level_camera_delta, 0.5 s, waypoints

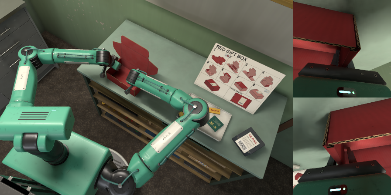R 42 1038 644, 29 87 39, -81 1 59, 32. L -130 1037 767, 29 87 40, -81 0 59, 19. Base. Camera 1060, 5 88 46, 100 -5 0

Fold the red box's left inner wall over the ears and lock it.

R486432476475501519513 L497486495495500504517 B500500500
